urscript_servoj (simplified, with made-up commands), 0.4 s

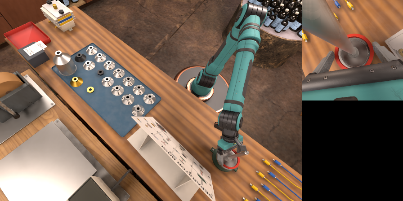R joints -41 -1 110 38 45 117, 508 521 70, 7 64 -77, 99 -11 0, 105. Base. Camera 961 377 874, -31 -35 -88, -84 53 8
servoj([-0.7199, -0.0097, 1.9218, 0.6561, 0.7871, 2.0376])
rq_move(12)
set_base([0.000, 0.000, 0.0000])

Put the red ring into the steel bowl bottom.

servoj([-0.7174, -0.0124, 1.9238, 0.6571, 0.7893, 2.0355])
rq_move(35)
set_base([0.000, 0.000, 0.0001])
